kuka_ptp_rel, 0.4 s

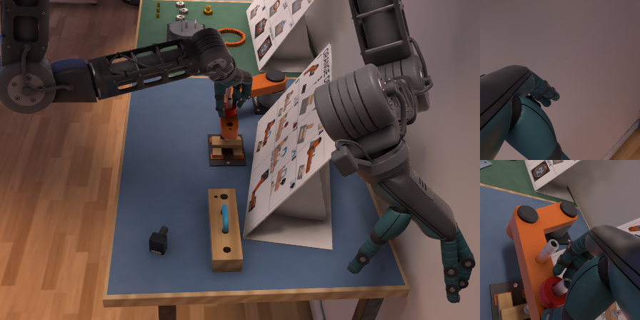R joints 15 15 -108 114 30 -64 -35, -78 91 898, 0 0 -100, -76 65 0, 45, tips 15 17 124, 24 77 126, 6 76 125, -10 40 66. L joints 30 19 -28 105 -9 -109 91, 587 241 1116, 26 -9 -96, -37 -93 -1, 96, tips 15 12 123, 21 -106 124, 4 -106 125, -13 -107 122. Torso joints 530. Camera 957 -28 1628, -75 11 -65, 9 99 7

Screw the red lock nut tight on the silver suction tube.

R: PTP_REL {A1 -0.03, A2 0.02, A3 0.04, A4 -0.01, A5 -0.03, A6 0.01, A7 -0.07}
R: GRIP(36.7)
R: SET_thumb({thumb_x 0.0, thumb_y 4.9, thumb_z 0.0})
R: SET_index({index_x 0.0, index_y -5.1, index_z 0.0})
R: SET_middle({middle_x 0.0, middle_y -4.4, middle_z 0.0})
L: PTP_REL {A1 0.09, A2 0.03, A3 0.04, A4 -0.09, A5 0.02, A6 0.05, A7 -0.06}
